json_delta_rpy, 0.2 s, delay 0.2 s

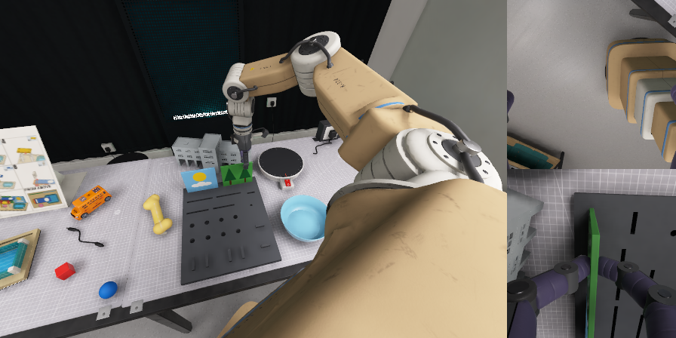R 439 -446 873, 0 0 -100, -80 60 0, 0, tips 0 -6 144, 0 9 145. L 404 356 1135, 0 0 -100, 0 -100 0, 126, tips 0 75 146, 0 -74 147. Base. Head -50 45. Camera 74 -63 1375, 45 -54 -71, -77 -64 0

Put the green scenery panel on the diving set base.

{"right": {"position": {"x": 0.0, "y": 1.2, "z": 18.6}, "rotation": {"roll": 0.0, "pitch": 0.0, "yaw": -1.0}}}
